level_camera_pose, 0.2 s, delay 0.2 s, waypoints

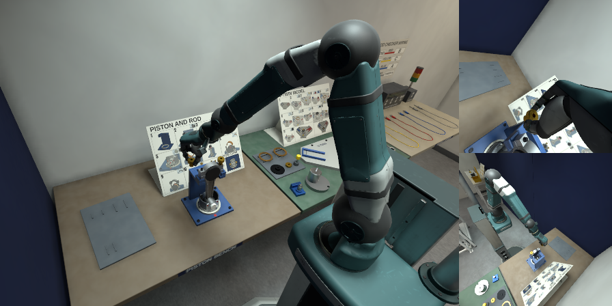R -72 579 693, 2 100 5, -80 -2 60, 10, tips 15 30 124, 15 65 125, 7 45 63. Base. Camera 856, 6 61 79, 99 -10 0
R482645423502600505420498560010t500500500i500500500m500500500 B500500500

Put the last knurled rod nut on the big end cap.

R491646427503600504424500565000t501511497i502488496
